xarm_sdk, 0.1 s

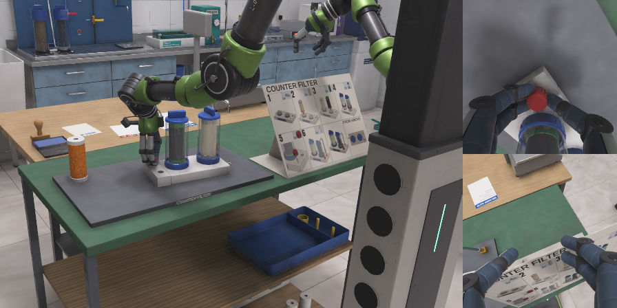R 510 -248 367, 55 -16 -82, -28 -96 0, 55, tips 0 -37 145, 12 35 146, -12 35 146. L 576 278 61, -8 -5 -100, 67 -74 -2, 14, tips 0 15 144, 12 -16 146, -12 -17 146. Base. Camera -613 862 605, 75 -55 -37, -58 -82 4
right.set_servo_cartesian([510.3, -247.8, 367.4, -179.8, -35.1, -16.4])
right.set_gripper_position(370)
right.move_thumb(0.0, -36.8, 145.0)
right.move_index(11.5, 35.4, 146.5)
right.move_middle(-11.5, 34.9, 146.3)
left.set_servo_cartesian([575.7, 278.2, 60.6, -179.0, 5.5, 42.4])
left.set_gripper_position(92)
left.move_thumb(0.0, 14.7, 143.7)
left.move_index(11.5, -15.6, 145.5)
left.move_middle(-11.5, -16.6, 145.8)
base.move(0.0, 0.0, 0.0)

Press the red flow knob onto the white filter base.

right.set_servo_cartesian([511.5, -247.7, 367.1, -179.9, -35.1, -16.3])
right.set_gripper_position(374)
right.move_thumb(0.0, -37.7, 145.0)
right.move_index(11.5, 35.2, 146.6)
right.move_middle(-11.5, 35.3, 146.4)
left.set_servo_cartesian([573.9, 276.8, 46.5, -178.9, 5.7, 42.3])
left.set_gripper_position(0)
left.move_thumb(0.0, -2.8, 135.8)
left.move_index(11.5, 0.4, 139.8)
left.move_middle(-11.5, -1.6, 140.4)
base.move(0.1, 0.1, 0.0)
